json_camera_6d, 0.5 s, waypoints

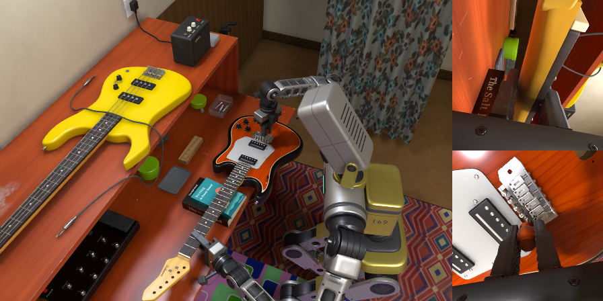R 164 -76 1793, 0 72 70, 76 -45 46, 17. L -104 294 1486, -68 -51 52, 1 -72 -70, 22. Base. Camera 1368, -3 -68 -73
{"right": {"position": [0.164, -0.076, 1.793], "rotation": [-0.649, -0.528, 0.548, 0.761, -0.454, 0.464], "gripper": 0.017}, "left": {"position": [-0.104, 0.294, 1.486], "rotation": [-0.734, 0.469, -0.490, 0.007, -0.718, -0.696], "gripper": 0.022}, "base": [0.000, 0.000, 0.000]}

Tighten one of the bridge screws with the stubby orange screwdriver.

{"right": {"position": [0.163, -0.073, 1.796], "rotation": [-0.998, 0.050, -0.049, -0.070, -0.696, 0.714], "gripper": 0.000}, "left": {"position": [-0.104, 0.297, 1.489], "rotation": [-0.734, 0.473, -0.487, 0.003, -0.715, -0.699], "gripper": 0.000}, "base": [0.000, 0.000, 0.000]}
